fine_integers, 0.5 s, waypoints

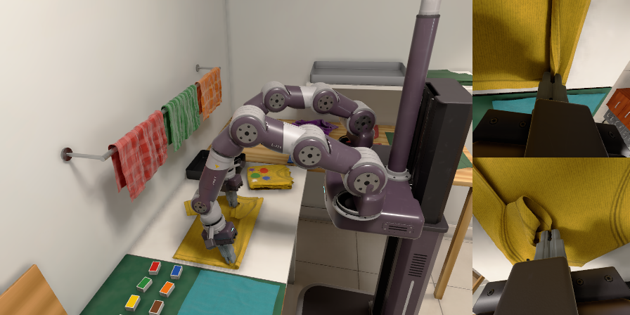R 492 -18 791, -14 2 -99, 97 -22 -14, 4. L 420 259 788, -31 0 -95, -95 0 31, 4. Base. Camera 156 988 1565, 26 -84 -48, -96 -27 -5
49197,-1817,79073,-23684,-18956,1425,418,41976,25936,78771,20503,-20488,-3255,423,0,0,0

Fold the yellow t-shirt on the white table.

50846,-1767,79073,-24012,-19202,944,3242,42992,26016,78771,20528,-20525,-3196,3239,5,-5,1
